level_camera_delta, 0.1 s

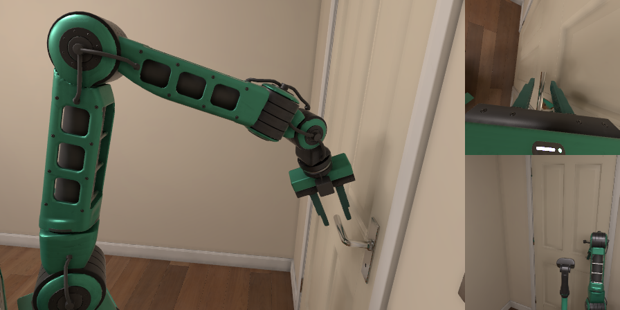R 263 385 654, 43 87 25, 90 -42 -12, 42. Camera 1424, 1 33 94, 100 -2 0

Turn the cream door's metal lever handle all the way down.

R513523507500500500500
